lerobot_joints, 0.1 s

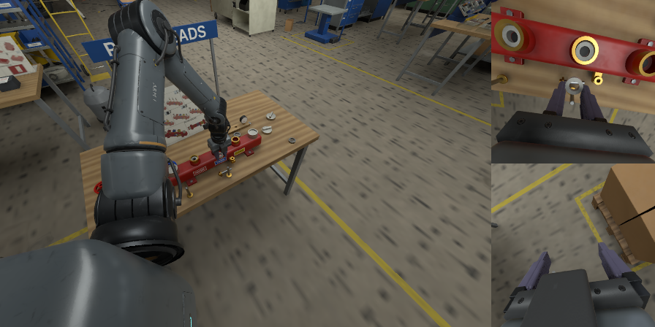R joints -29 18 -14 131 6 -71 17, 349 -219 848, 48 0 -88, 0 -100 0, 94. L joints -12 125 -52 110 -24 11 34, 211 650 945, -4 9 -99, 95 32 0, 30. Torso joints 467. Base. Head 75 52. Camera 180 73 1594, 16 60 -78, 96 -26 0
{"right_j1.pos": -28.8, "right_j2.pos": 18.2, "right_j3.pos": -13.8, "right_j4.pos": 130.7, "right_j5.pos": 6.0, "right_j6.pos": -71.4, "right_j7.pos": 17.0, "right_grip.pos": 100, "left_j1.pos": -11.7, "left_j2.pos": 124.7, "left_j3.pos": -51.9, "left_j4.pos": 109.7, "left_j5.pos": -24.1, "left_j6.pos": 11.0, "left_j7.pos": 33.8, "left_grip.pos": 32, "t1.pos": 467.4, "forward.pos": 0.0, "left.pos": 0.0, "turn_left.pos": 0.0, "pan.pos": 74.8, "tilt.pos": 51.6}

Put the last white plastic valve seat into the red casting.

{"right_j1.pos": -28.8, "right_j2.pos": 18.2, "right_j3.pos": -13.7, "right_j4.pos": 130.8, "right_j5.pos": 5.9, "right_j6.pos": -71.7, "right_j7.pos": 17.0, "right_grip.pos": 100, "left_j1.pos": -15.2, "left_j2.pos": 124.0, "left_j3.pos": -45.3, "left_j4.pos": 101.4, "left_j5.pos": -27.6, "left_j6.pos": 17.5, "left_j7.pos": 32.7, "left_grip.pos": 21, "t1.pos": 466.1, "forward.pos": -0.1, "left.pos": 0.1, "turn_left.pos": 0.0, "pan.pos": 74.7, "tilt.pos": 51.6}
